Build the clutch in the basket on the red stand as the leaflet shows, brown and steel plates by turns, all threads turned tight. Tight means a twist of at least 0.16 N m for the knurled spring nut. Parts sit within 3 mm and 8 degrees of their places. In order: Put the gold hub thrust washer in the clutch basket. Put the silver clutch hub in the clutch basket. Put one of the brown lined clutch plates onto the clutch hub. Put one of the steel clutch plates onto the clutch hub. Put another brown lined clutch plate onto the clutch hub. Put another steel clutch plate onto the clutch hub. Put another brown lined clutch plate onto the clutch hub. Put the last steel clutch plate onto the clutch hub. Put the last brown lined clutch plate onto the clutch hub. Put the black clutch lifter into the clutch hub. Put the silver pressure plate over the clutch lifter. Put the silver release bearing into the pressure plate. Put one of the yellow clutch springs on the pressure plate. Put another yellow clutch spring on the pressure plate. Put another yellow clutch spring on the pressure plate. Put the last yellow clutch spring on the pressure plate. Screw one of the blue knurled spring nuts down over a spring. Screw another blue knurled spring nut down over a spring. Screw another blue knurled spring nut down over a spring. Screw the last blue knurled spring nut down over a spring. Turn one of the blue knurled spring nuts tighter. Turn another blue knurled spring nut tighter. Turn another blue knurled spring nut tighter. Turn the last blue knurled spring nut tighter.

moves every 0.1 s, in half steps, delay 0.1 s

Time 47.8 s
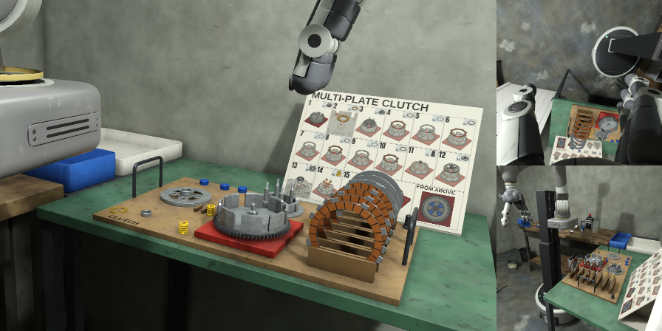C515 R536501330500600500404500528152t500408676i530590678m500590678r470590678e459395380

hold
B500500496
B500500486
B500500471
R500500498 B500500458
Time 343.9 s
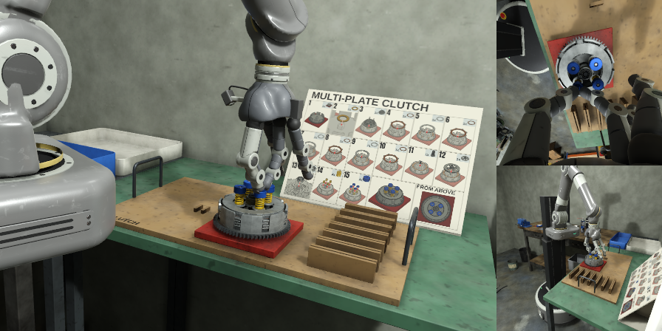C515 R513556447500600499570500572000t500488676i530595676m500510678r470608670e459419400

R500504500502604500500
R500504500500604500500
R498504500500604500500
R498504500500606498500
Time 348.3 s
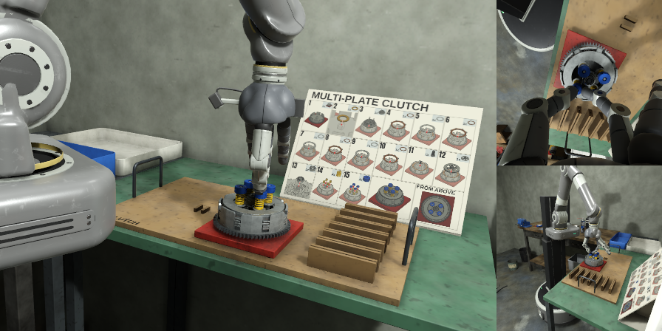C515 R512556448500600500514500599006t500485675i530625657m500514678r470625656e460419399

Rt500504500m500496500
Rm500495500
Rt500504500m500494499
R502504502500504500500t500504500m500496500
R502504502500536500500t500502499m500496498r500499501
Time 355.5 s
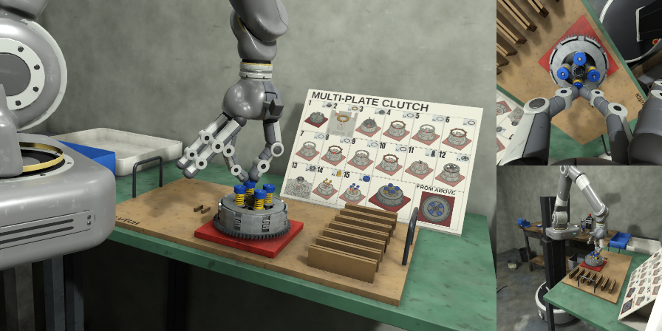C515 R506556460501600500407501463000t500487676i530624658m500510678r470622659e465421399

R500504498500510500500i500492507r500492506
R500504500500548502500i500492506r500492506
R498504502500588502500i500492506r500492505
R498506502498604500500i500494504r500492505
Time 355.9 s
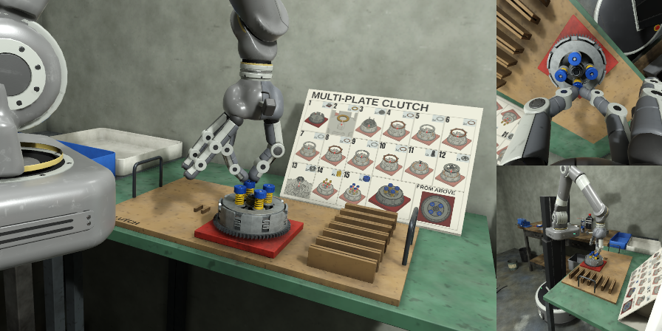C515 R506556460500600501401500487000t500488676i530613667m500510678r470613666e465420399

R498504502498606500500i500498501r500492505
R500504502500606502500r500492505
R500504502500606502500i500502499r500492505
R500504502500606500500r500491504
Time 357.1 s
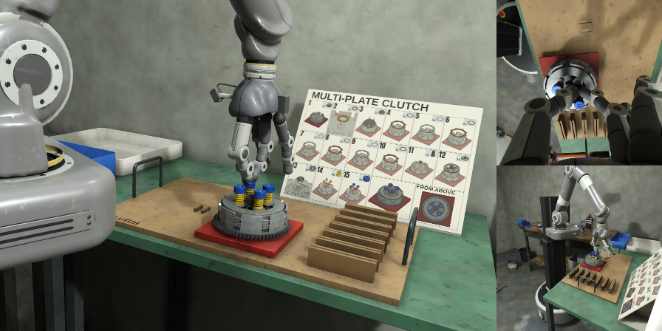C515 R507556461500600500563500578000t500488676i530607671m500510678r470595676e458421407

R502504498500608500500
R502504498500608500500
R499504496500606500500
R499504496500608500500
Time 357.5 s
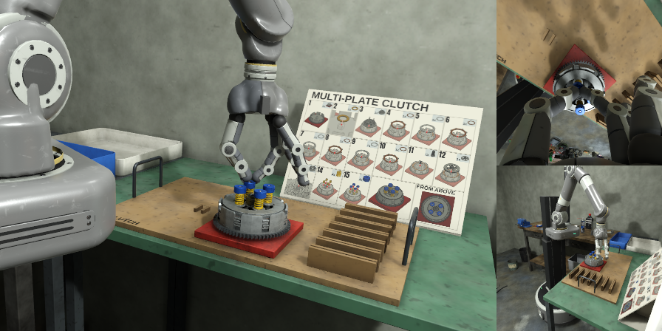C515 R508556460500600500600500500000t500488676i530607671m500510678r470595676e454421410

R499504496500610500500e477504520
R497504496500612500500
R498504498500614498500
R497504496500614500500
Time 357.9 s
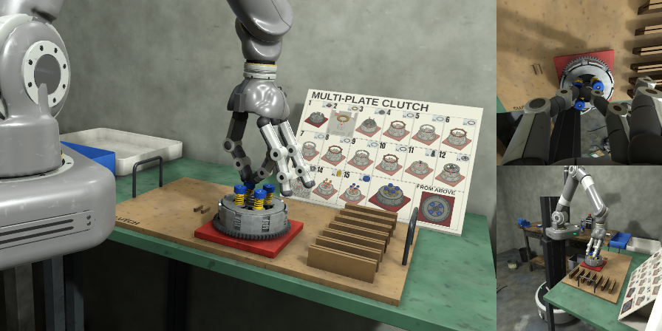C515 R508556460500600500568500427000t500488676i530607671m500510678r470595676e449422413

R495504497500614500500
R496504499500614500500
R496504499500614500500
R496504499500600500500
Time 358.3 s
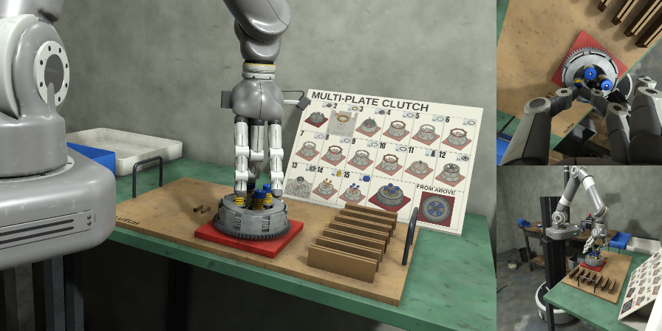C515 R507556459500600500503500400000t500488676i530607671m500510678r470595676e446423416

R498504500500558500500
hold
R500504500500506500500
hold
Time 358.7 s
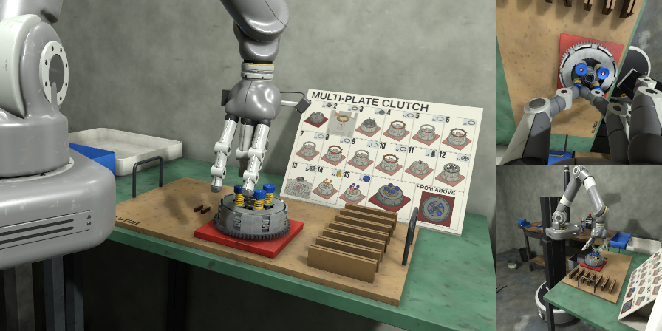C515 R507556459500600500468500405000t500488676i530607671m500510678r470595676e442424419

R498504500500514500500
R498504500500544502500
R496504501500562502500
R498504500500542500500
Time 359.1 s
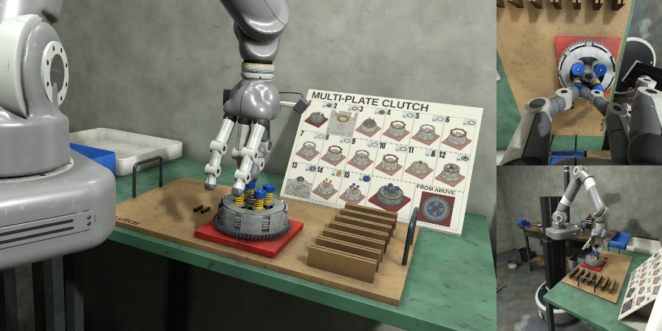C515 R507556459500600500450500413000t500488676i530607671m500510678r470595676e441424420

hold
R500504500500506500500
hold
Rt500533481m500453466r500501500
Rt500523488i500505496m500466479r500510495
R500500500t500506497i500513490m500489494r500520489
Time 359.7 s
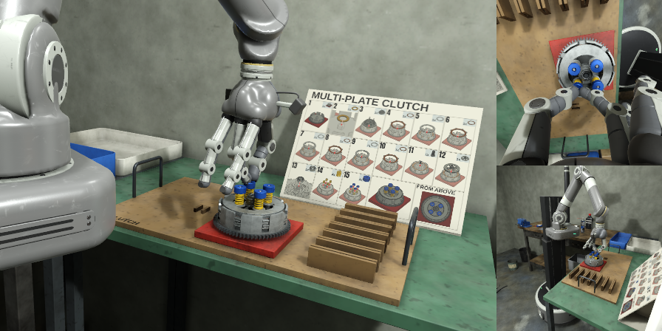C515 R506556459500600500441500419000t500487676i530607671m500510678r470595676e440425421

R500492500500500500500t500497500i500512491m500503500r500518489
R500488500500488500500t500496500i500512491m500505500r500519487
R502490500500464500500t500496500m500506500r500514490
R504498497498440500500i500505496m500504500
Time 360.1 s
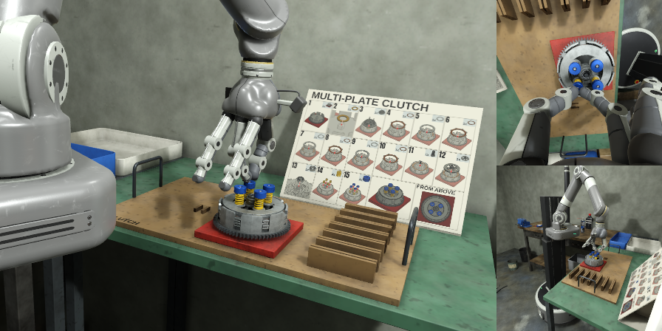C515 R506555459500600500444500417001t500486676i530615665m500511678r470615665e440424420

R506500499498418500500t500499500i500505496m500501500
R506500499500402500500i500505495
R506500497500396500500r500501499
R505500495500394502500i500504496
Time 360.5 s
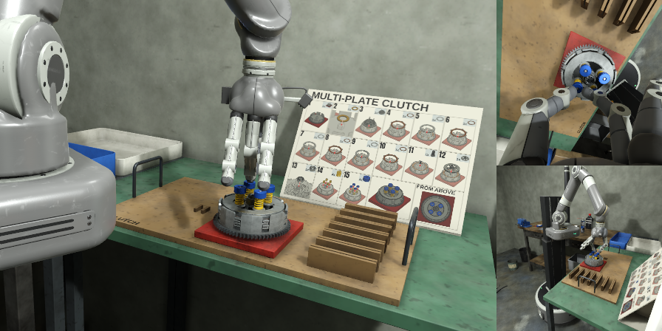C515 R507555459500600500501500400008t500484676i530621660m500515678r470624658e445422416

R506500497500394502500i500503497
R506500497500396500500i500503497
R506498497500398500500
R506500497500398500500i500503497
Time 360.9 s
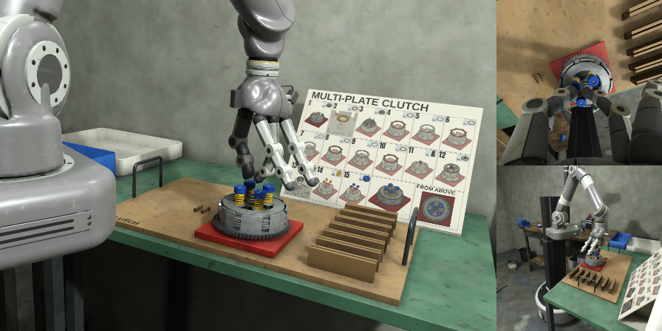C515 R509555458500600500579500439008t500484676i530619662m500514678r470623658e451421411

R508500497500398500500i500503497
R506500497500400500500i500503497
R506500497500400500500i500503497
R506500497500400500500
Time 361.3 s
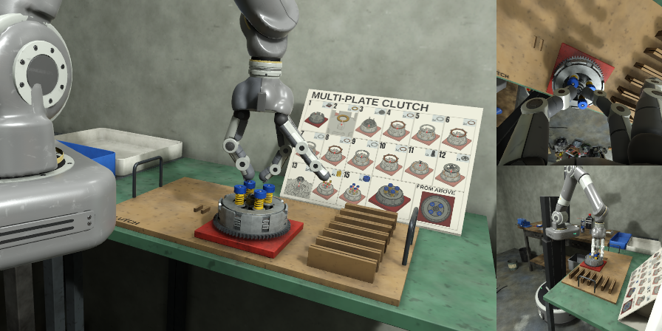C515 R510555458500600500599500512008t500484676i530616664m500514678r470623658e455421408

R506500499500398500500i500505496
R506500499500398500500i500506495
R506500497498400500500
R506500497498400500500i500505496
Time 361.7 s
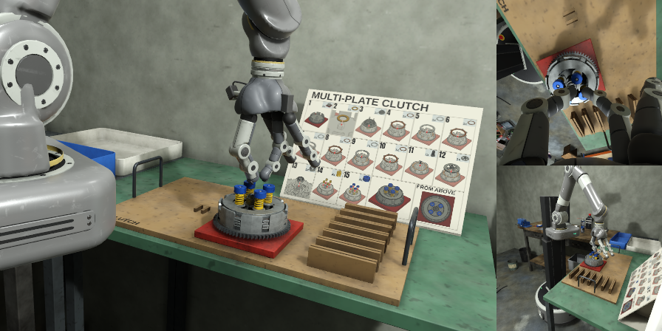C515 R511555457500600500562500579008t500484676i530618663m500514678r470623658e458420405

R506500497500400500500i500505496
R506500497500400500500i500505496
R506500497500400500500i500503497
R506500497500398500500
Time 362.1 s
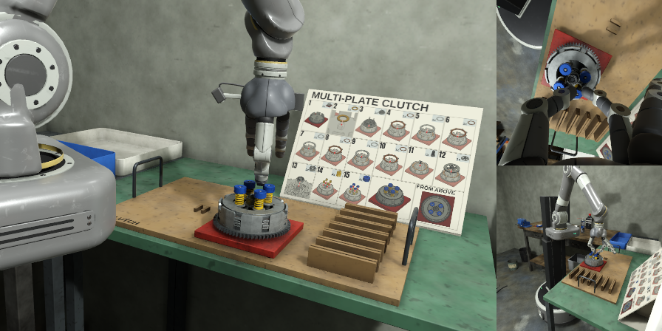C515 R513555457501600500499500600008t500484676i530622659m500514678r470623658e461420403

R506500497500398502500i500502498e511500494
R508500497498400500500
R506500497500400500500
R506500497500402500500
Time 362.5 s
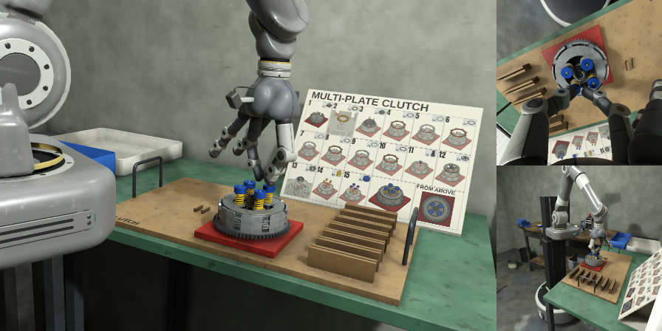C515 R514555456500600500429500570008t500484676i530624657m500514678r470623658e463421402

R506500497500414500500
R504500499500436500500
R502504500500460500500
R500512500500482500500
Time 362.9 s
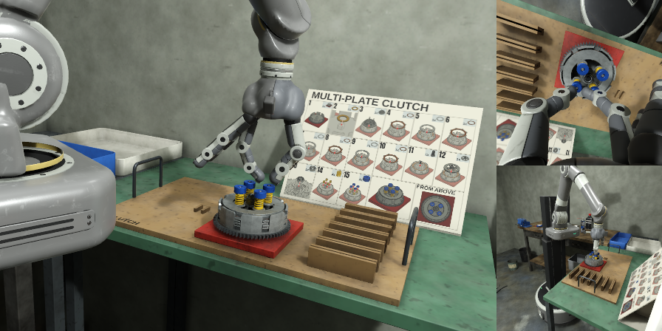C515 R515555456500600500401500514008t500484676i530625657m500514678r470623658e466421400

R500514500
hold
hold
hold
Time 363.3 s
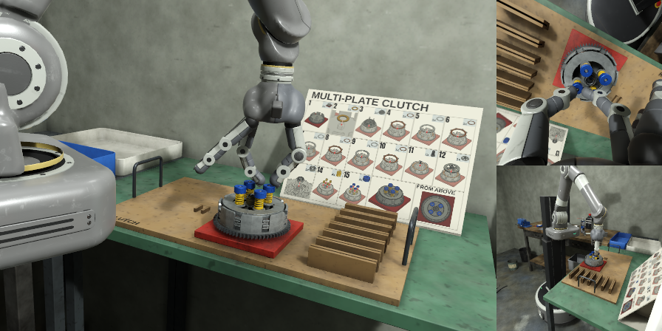C515 R515556456500600500400500506007t500484675i530625657m500514678r470623658e467421400

Rt500504500m500495500
hold
Rm500495500
Rt500505500m500495500
hold
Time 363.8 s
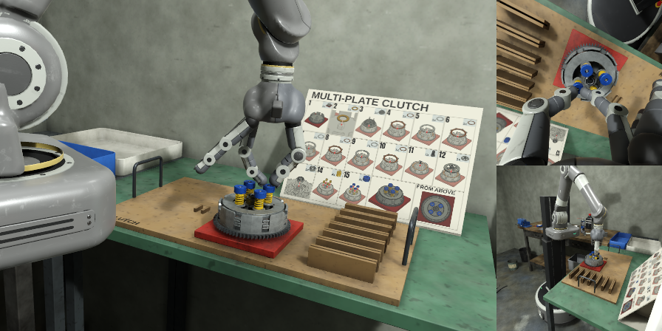C515 R515556456501600500400501506003t500486676i530625657m500511679r470623658e467421400

Rt500505500
Rt500511495i500497502m500481491r500499500
Rt500523488i500493506m500463478r500497503
Rt500533479i500493506m500451463r500493506
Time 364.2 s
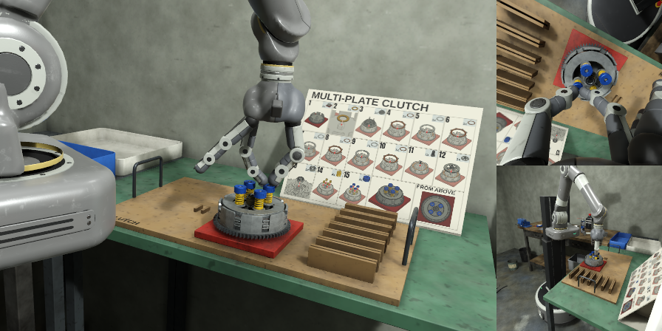C515 R515556456501600500400501506000t500488676i530624657m500509679r470623659e467421400

Ri500492506r500493506
R498506500500520500500i500492506r500492506
R498506500500562500500i500492506r500493505
R500506502500594502500i500492505r500494504
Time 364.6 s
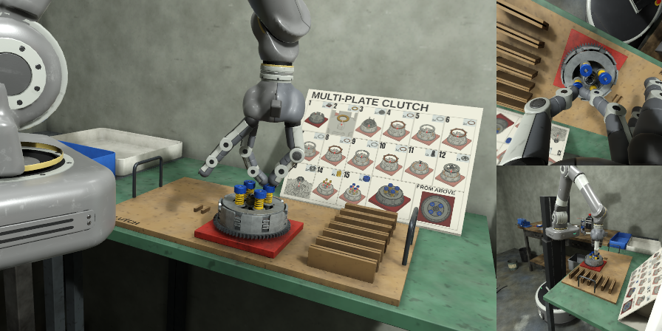C515 R515556456501600500402501518000t500488676i530614666m500509679r470613667e466421401

R500506502500604502500i500492505r500494504
R500506502500606500500i500492505r500494503
R500506502500606500500i500492505r500495503
R502506502500606502500i500492505r500496502
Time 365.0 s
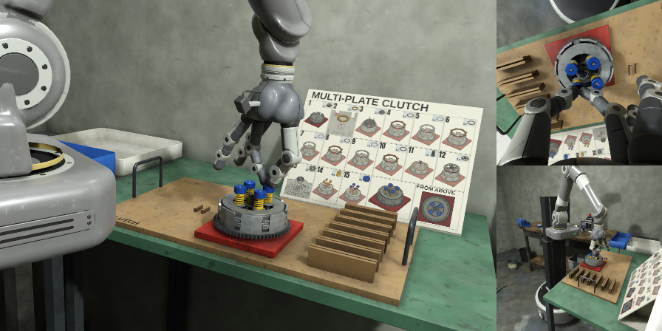C515 R516556457501600500442500582000t500488676i530605672m500509679r470605671e464421404

R502506500500606502500i500494503r500495503
R502506500500606500500
R502506500500608500500
R502506498500610500500i500498500r500498501
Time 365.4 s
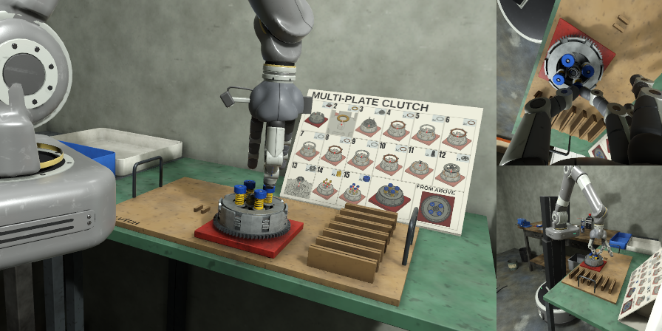C515 R516556457500600500508500600000t500488676i530597675m500509679r470601674e462422406

R502506498500610500500e481504523
R502506498500610500500i500498501
R501506496500610500500
R501506496500610500500
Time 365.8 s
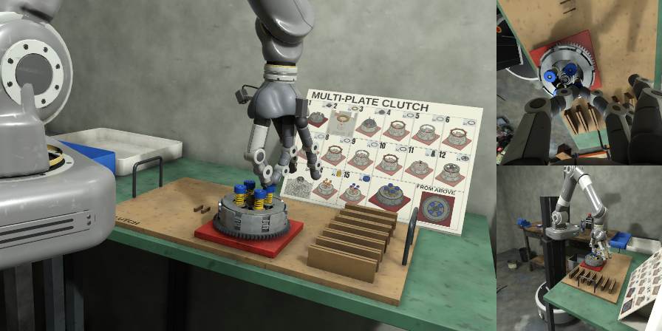C515 R517556456500600500579500562000t500488676i530595676m500509679r470599675e459422410

R499506496500610500500
R499506496500612500500
R499506496500612500500
R497506496500610500500
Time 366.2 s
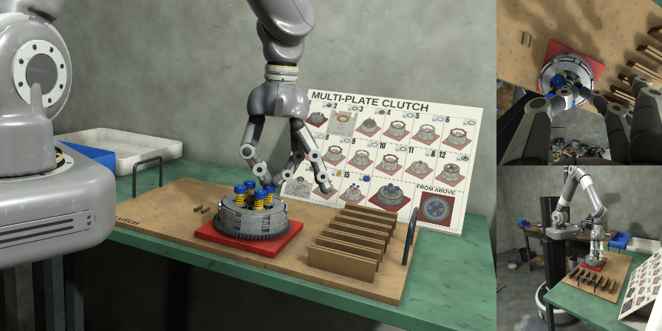C515 R517556456500600500599500484000t500488676i530595676m500509679r470599675e455423413

R497506496500610500500
R497506496500612500500
R495506497500612500500
R493506497500614500500
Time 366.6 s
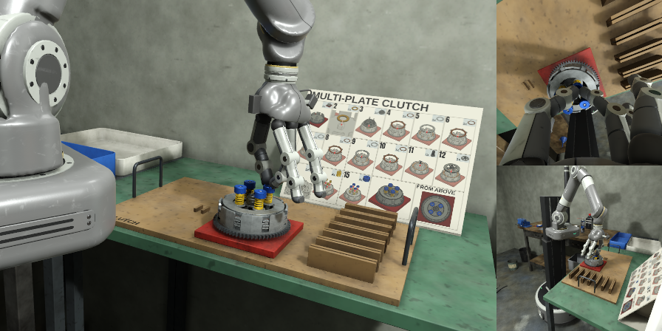C515 R517556455500600500546500411000t500487676i530595676m500509679r470599675e450424418

R494506499500614500500e467516538
R496506501500606500500
R494506501500566500500
R496506501500526500500
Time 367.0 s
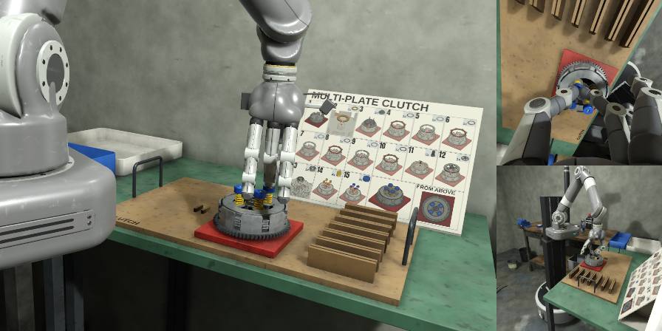C515 R516556455501600500478500402000t500487676i530595676m500509679r470599675e445426423

hold
hold
R498504500t500533480m500452464r500499500
R498502500t500525486i500508496m500462475r500506496
R496496501500500502500t500509495i500517491m500485491r500518489
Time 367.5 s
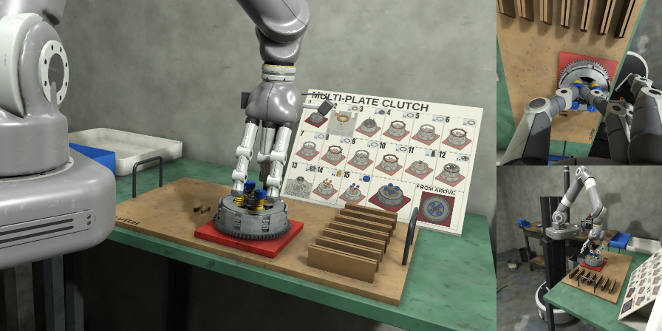C515 R516556455501600500469500405000t500487676i530595676m500509679r470599675e444427424

R496490501500492502500t500498499i500528482m500502498r500521486
R496490499500470500500t500496500m500505499r500519486
R496492499500444500500i500514489m500506499r500510491
R491498497500420500500m500505501r500510492
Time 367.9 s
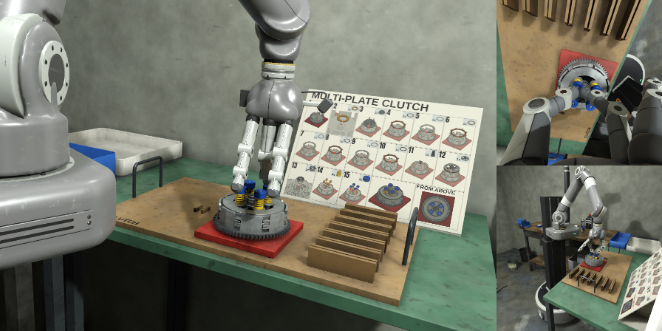C515 R515555455500600500480500402000t500487675i530619662m500510677r470617664e444425422

R489502498500404500500
R489500496500396500500i500501499m500500501r500505496
R489500496500392500500
R489500496498392500500m500499500
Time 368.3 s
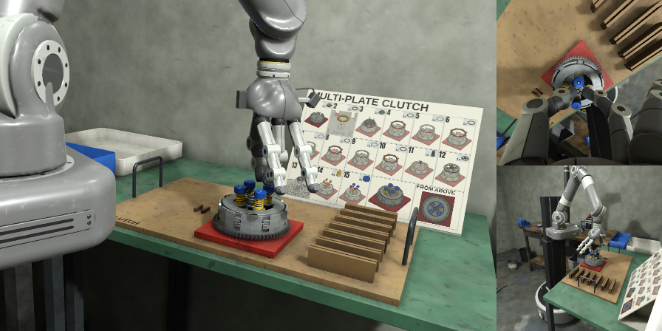C515 R513555454500600500548500412008t500484676i530624657m500515678r470625657e448422415

R489500498498392500500
R488500498500394502500
R487500496500394502500i500502498
R489500496500392500500
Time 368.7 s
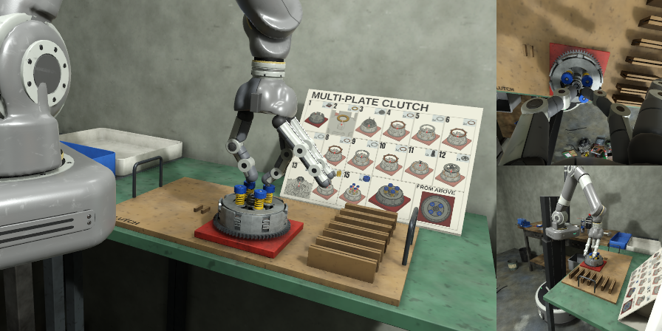C515 R511555453500600500597500476008t500484676i530623658m500514678r470625657e451420409

R489500498500392500500
R489500496500392500500
R489500496500394500500
R489500496500394500500
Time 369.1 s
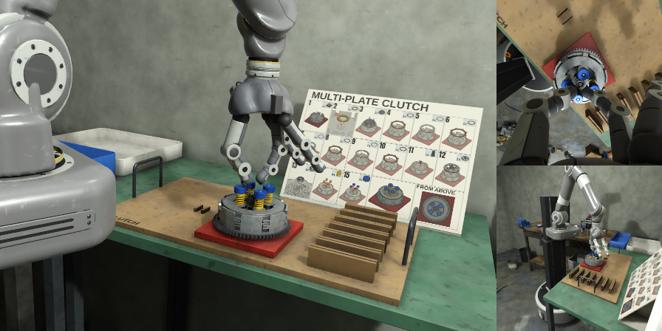C515 R508555453500600500583500556008t500484676i530623659m500514678r470625657e453419405

R489500498498396500500
R491500497498398500500
R491500497500398500500
R489500496500398502500
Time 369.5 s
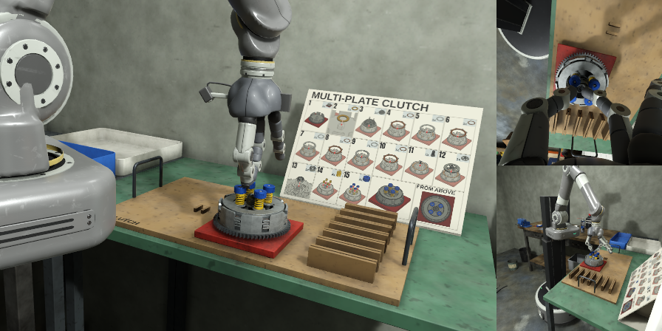C515 R506555452500600500517500598008t500484676i530623659m500514678r470625657e455418401

R489500496500398500500
R491500497500398500500e497498494
R489500498500398500500
R488500498500398500500
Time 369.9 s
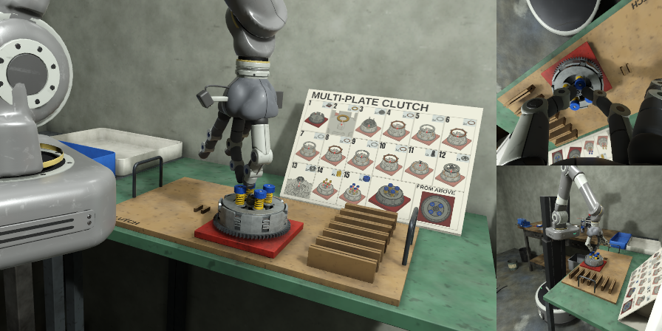C515 R504555451500600500443500582008t500484676i530623659m500514678r470625657e455418399

R491500495500400500500
R493500497500416500500
R494500499500438500500
R496506501498464500500
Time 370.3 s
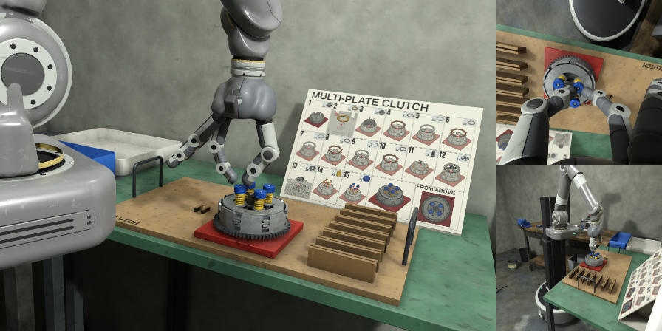C515 R502555451500600500403500523008t500484676i530623659m500514678r470625657e455417397

R498512498498486500500
R500512500
R500506500
hold
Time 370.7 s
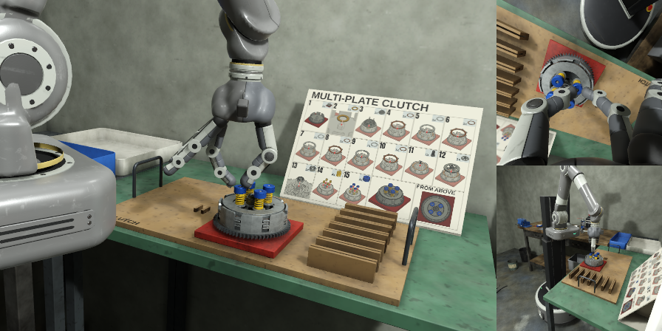C515 R502556450500600500400500506007t500484676i530623659m500514678r470625657e456417397

hold
Rt500504501i500502498m500495500
hold
Rt500504500m500495500
